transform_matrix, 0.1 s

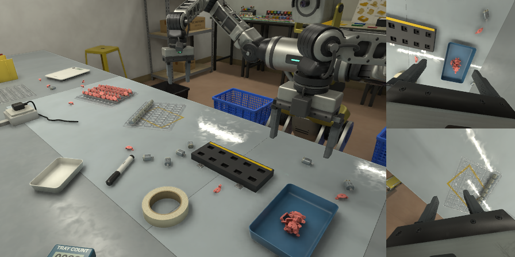R 370 -358 167, 5 4 -100, 89 -45 3, 60. L 533 185 182, 0 0 -100, 0 100 0, 110. Base. Camera 1046 352 486, -64 -60 -48, -68 73 -2
right matrix: 0.448 0.893 0.052 0.370 0.892 -0.450 0.040 -0.358 0.059 0.029 -0.998 0.167; gripper: 0.060
left matrix: -1.000 0.000 -0.001 0.533 0.000 1.000 -0.001 0.185 0.001 -0.001 -1.000 0.182; gripper: 0.110
base: 0.000 0.000 0.000

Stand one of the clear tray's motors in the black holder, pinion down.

right matrix: 0.822 0.566 0.068 0.368 0.564 -0.825 0.039 -0.385 0.079 0.006 -0.997 0.155
